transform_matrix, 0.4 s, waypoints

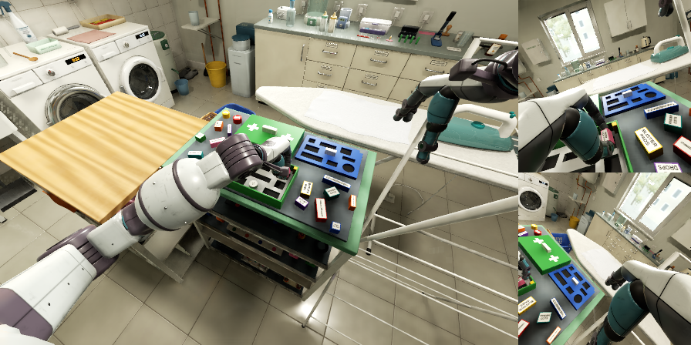R 606 -282 277, 0 0 -100, 100 0 0, 119, tips 21 -14 152, 30 130 154, 6 130 155. L 641 -11 70, 15 -30 -94, -95 21 -22, 12, tips 21 -34 153, 24 -77 155, 9 -56 78. Camera 194 11 574, 64 9 -77, 14 -99 0
right matrix: 0.000 1.000 0.001 0.606 1.000 0.000 0.000 -0.282 0.000 0.001 -1.000 0.277; gripper: 0.119; thumb: 0.021 -0.014 0.152; index: 0.030 0.130 0.154; middle: 0.006 0.130 0.155
left matrix: -0.262 -0.953 0.151 0.641 -0.931 0.208 -0.301 -0.011 0.255 -0.219 -0.942 0.070; gripper: 0.012; thumb: 0.021 -0.034 0.153; index: 0.024 -0.077 0.155; middle: 0.009 -0.056 0.078

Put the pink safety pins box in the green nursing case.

right matrix: 0.001 1.000 0.001 0.606 1.000 -0.001 -0.001 -0.282 -0.001 0.001 -1.000 0.277
left matrix: -0.252 -0.957 0.145 0.644 -0.933 0.200 -0.301 -0.013 0.259 -0.211 -0.943 0.059; gripper: 0.000; thumb: 0.023 -0.041 0.152; index: 0.024 -0.070 0.153; middle: 0.009 -0.056 0.079
